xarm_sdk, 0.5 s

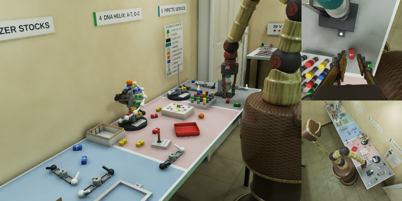R 257 -276 59, 0 0 -100, -99 15 0, 32. Base. Camera 322 1284 603, 24 -91 -35, -97 -23 -5
arm.set_servo_cartesian([256.9, -275.8, 59.0, -179.7, 0.0, -98.7])
arm.set_gripper_position(203)
base.move(0.0, 0.0, 0.0)

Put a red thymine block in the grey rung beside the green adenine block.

arm.set_servo_cartesian([257.6, -275.0, 32.2, -180.3, 0.1, -98.2])
base.move(-0.1, -0.1, 0.0)
